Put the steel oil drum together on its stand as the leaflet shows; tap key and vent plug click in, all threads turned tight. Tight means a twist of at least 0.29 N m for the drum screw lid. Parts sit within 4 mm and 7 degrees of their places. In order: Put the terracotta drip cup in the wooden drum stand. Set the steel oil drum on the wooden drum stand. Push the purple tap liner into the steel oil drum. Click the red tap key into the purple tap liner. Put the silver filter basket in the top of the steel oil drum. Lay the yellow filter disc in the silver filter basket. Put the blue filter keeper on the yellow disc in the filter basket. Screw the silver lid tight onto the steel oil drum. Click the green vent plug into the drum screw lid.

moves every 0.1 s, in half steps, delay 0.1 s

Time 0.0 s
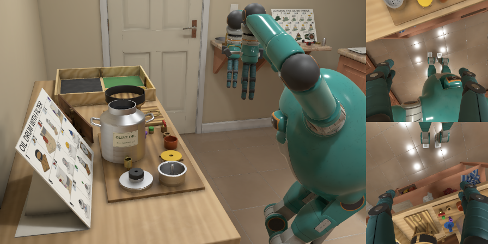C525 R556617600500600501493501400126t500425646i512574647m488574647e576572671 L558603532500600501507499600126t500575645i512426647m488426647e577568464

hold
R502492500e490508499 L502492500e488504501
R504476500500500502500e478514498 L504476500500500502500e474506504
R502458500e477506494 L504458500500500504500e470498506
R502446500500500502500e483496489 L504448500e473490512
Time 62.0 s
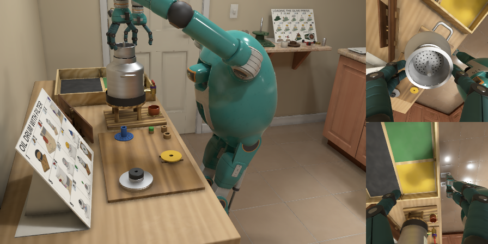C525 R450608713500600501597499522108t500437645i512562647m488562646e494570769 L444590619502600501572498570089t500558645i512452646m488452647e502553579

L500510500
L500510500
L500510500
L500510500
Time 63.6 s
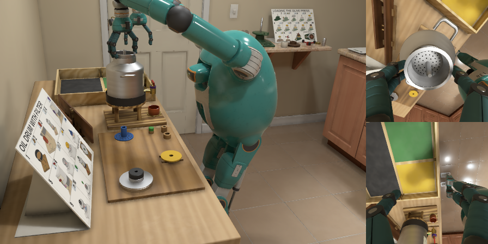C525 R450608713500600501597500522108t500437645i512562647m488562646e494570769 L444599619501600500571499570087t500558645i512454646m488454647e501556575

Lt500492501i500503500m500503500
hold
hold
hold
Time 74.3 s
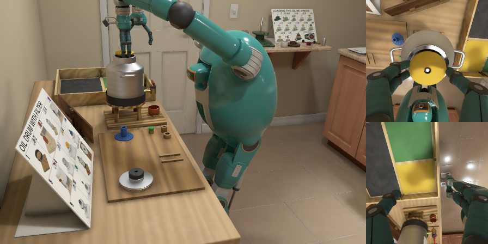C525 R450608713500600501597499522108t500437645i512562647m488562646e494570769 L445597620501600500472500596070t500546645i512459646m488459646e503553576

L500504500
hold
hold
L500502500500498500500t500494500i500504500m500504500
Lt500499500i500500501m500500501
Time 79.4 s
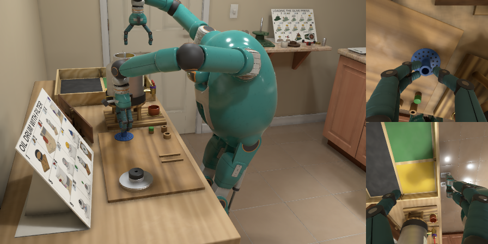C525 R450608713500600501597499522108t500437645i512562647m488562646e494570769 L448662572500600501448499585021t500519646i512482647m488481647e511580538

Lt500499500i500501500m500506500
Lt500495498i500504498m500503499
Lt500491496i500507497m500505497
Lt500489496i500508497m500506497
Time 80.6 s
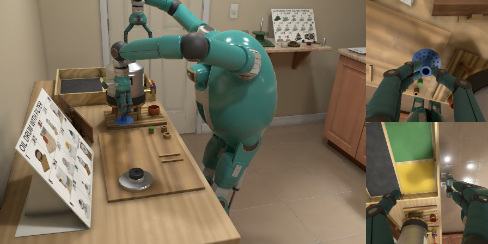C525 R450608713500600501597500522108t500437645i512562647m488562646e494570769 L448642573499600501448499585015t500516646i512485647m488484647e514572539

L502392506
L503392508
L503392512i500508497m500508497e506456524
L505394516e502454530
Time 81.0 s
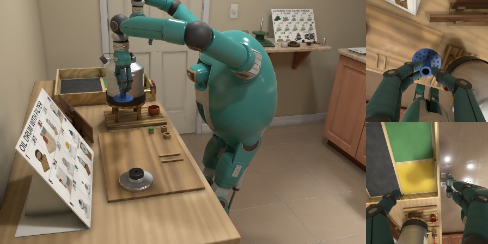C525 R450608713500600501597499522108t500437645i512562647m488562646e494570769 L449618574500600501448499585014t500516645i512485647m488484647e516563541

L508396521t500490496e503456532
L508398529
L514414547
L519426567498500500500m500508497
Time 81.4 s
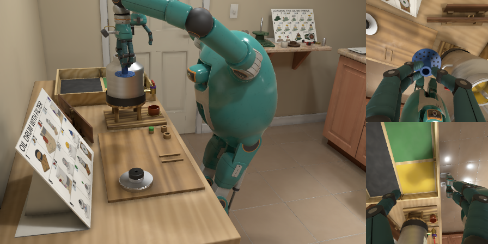C525 R450608713500600501597499522108t500437645i512562647m488562646e494570769 L450595580500600501448499585014t500516645i512485646m488484646e517554548

L517448585
L508464596
L490472601
L474474598
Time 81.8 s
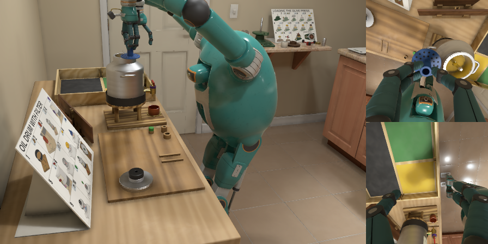C525 R450608713500600501597499522108t500437645i512562647m488562646e494570769 L453584599500600500448500585014t500516645i512485646m488484646e515547558

L464480595e466494599
L463490583
L471508559
L482524532
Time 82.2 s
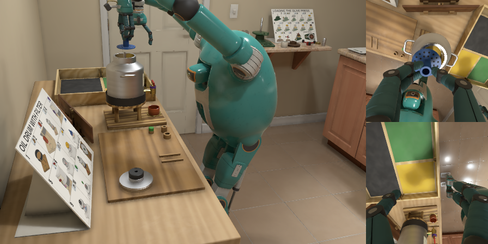C525 R450608713500600501597500522108t500437645i512562647m488562646e494570769 L446581618500600500448500585014t500516645i512485646m488484646e507546579

L491520511
hold
hold
L502500500
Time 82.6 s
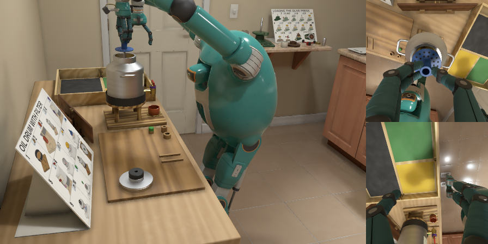C525 R450608713500600501597499522108t500437645i512562647m488562646e494570769 L444584621500600500448500585014t500516645i512485646m488484646e505548583

hold
hold
hold
L500504498
L500510498498500500500
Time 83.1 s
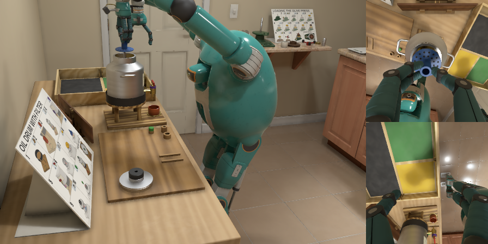C525 R450608713500600501597499522108t500437645i512562647m488562646e494570769 L444584621500600500448500585014t500516645i512485646m488484646e505548582

L500512498498500498500
L500510500
L500510500
L500510500498500500500
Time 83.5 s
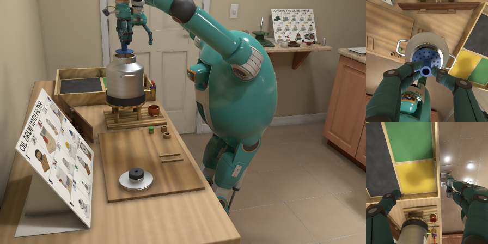C525 R450608713500600501597499522108t500437645i512562647m488562646e494570769 L444587620501600499448501585014t500516645i512485646m488484646e504549582

L500510500
L500510502
L500510500
L502510500
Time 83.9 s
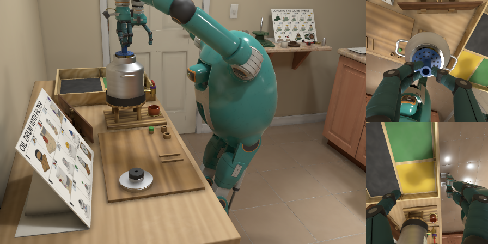C525 R450608713500600501597499522108t500437645i512562647m488562646e494570769 L444589620501600498448502585014t500516645i512485646m488484646e504549581

L502510500
L500510500
L498510500
L500510500
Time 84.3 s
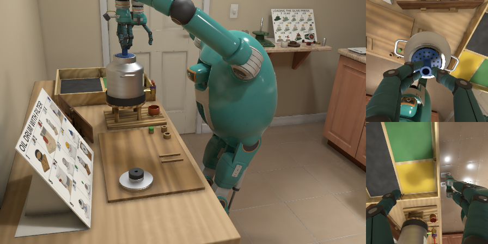C525 R450608713500600501597499522108t500437645i512562647m488562646e494570769 L444591620501600498448502585014t500516645i512485646m488484646e504550580

L500512500
L500510500
L500510500
L500510500
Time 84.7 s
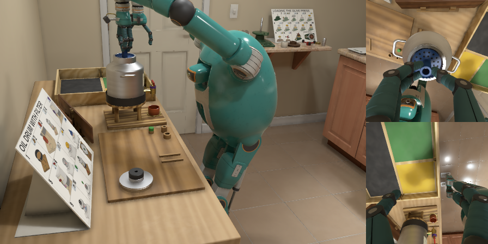C525 R450608713500600501597499522108t500437645i512562647m488562646e494570769 L444594620501600498448502585014t500516645i512485646m488484646e503550579

L500510500
L500510500
L500510500
L500510500
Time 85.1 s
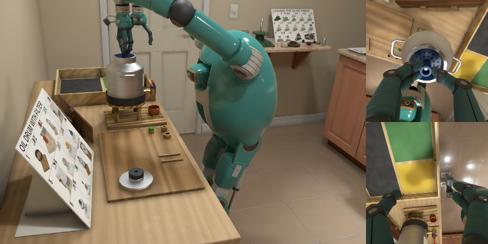C525 R450608713500600501597499522108t500437645i512562647m488562646e494570769 L444596620501600498448502585014t500516645i512485646m488484646e503551578

L500510500
L500512498
L500512498
L500510500
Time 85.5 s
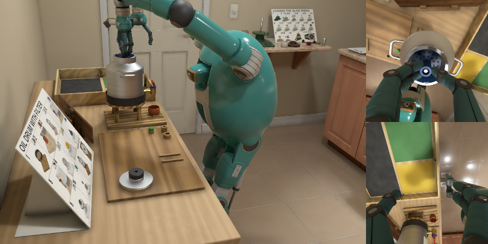C525 R450608713500600501597499522108t500437645i512562647m488562646e494570769 L444598620501600498448502585014t500516645i512485646m488484646e503552577

hold
L500500500
hold
hold
hold
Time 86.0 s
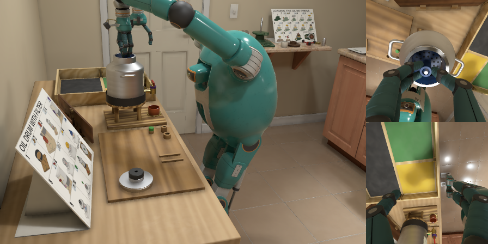C525 R450608713500600501597499522108t500437645i512562647m488562646e494570769 L444599620501600498448502585014t500516645i512485646m488484646e503552577

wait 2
L500500500500498500500t500493498i500506499m500506498
Lt500498499i500502499m500502499
Lt500501500i500499500m500499500
L500500500500502500500t500502500i500498500m500498500
Lt500503500i500497500m500497500
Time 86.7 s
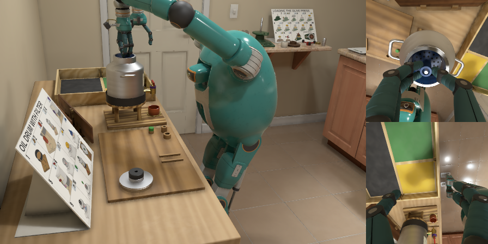C525 R450608713500600501597499522108t500437645i512562647m488562646e494570769 L444599620501600498447502585016t500517645i512484647m488483646e503552577

Lt500504500i500495500m500496500
Lt500507500i500492500m500493500
Lt500506500
hold
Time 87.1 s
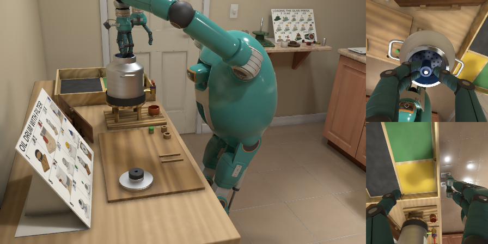C525 R450608713500600501597499522108t500437645i512562647m488562646e494570769 L444599620501600498448502585026t500522645i512479647m488479647e503552577

L500496500
L502472498500498500500t500501500
L505448492500494500500t500504500i500496500m500496500
L523456462500486500500t500513500i500488500m500488500
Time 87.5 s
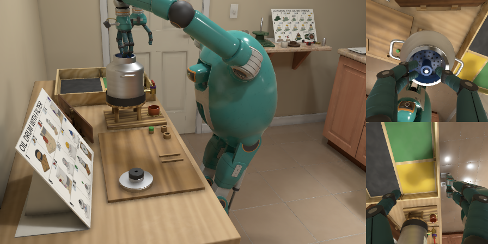C525 R450608713500600501597499522108t500437645i512562647m488562646e494570769 L445595620501600499447502585034t500526645i512475647m488475647e504550578

L540480429500480500500i500488500m500488500
L547510408500476500500
L547532406502474500500
L539544407502472500500e549508410
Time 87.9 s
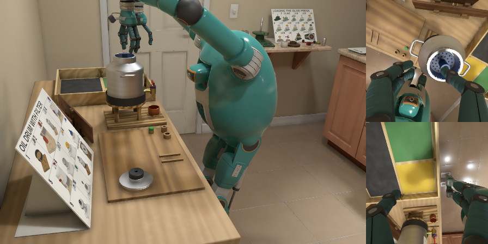C525 R450608713500600501597500522108t500437645i512562647m488562646e494570769 L453593604500600499434501575058t500538645i512463647m488463647e513548559

L532544405500472500500t500501500e550512420
L526546404500472500500e546518428
L524548402500472500500e545522434
L520544402500472500500e545524440
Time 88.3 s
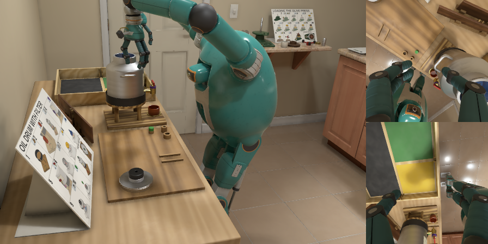C525 R450608713500600501597499522108t500437645i512562647m488562646e494570769 L460603583500600500420500560059t500539645i512462647m488462647e524552542

L518544400500472500500e544522448
L516546400500470498500
L514546403500470500500
L514546401500470500500
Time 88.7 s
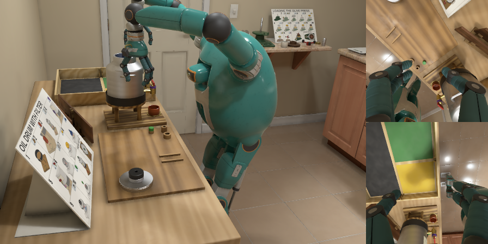C525 R450608713500600501597500522108t500437645i512562647m488562646e494570769 L464613561501600500408501540059t500539645i512462647m488462647e533558531

L512544401500470500500
L510544401498470500500
L512546401498472500500e526520478
L512548401500472500500
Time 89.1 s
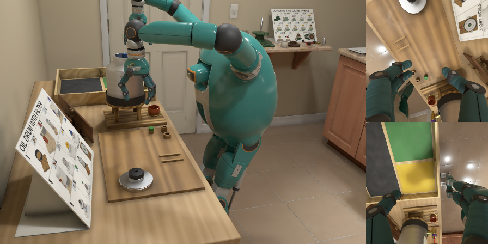C525 R450608713500600501597500522108t500437645i512562647m488562646e494570769 L466622542501600500402501521059t500539645i512462647m488462647e539563526

L510548403500470502500
L510550403500472500500
L510550403500474500500
L508554405498474500500
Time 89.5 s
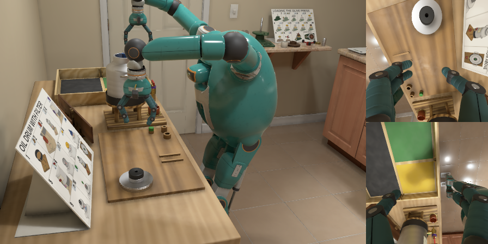C525 R450608713500600501597499522108t500437645i512562647m488562646e494570769 L469634517501600501400501497059t500539645i512462647m488462647e543570521

L509558409498474502500
L509562417500476502500
L508562427500478500500e484526497
L504556450498484500500
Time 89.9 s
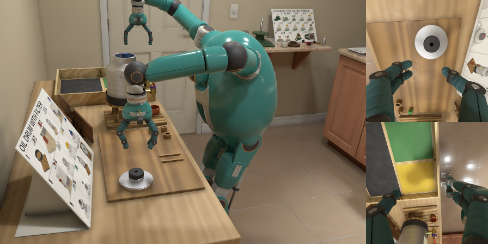C525 R450608713500600501597500522108t500437645i512562647m488562646e494570769 L471647498500600501402500478059t500539645i512462647m488462647e541576519

L500544476498490500500
L501524492
L502510498
hold
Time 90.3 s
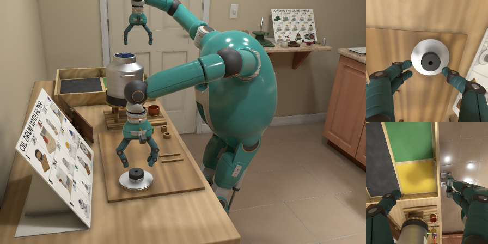C525 R450608713500600501597500522108t500437645i512562647m488562646e494570769 L472654493500600500404500472059t500539645i512462647m488462647e540579519

hold
hold
L494510496
L489520493
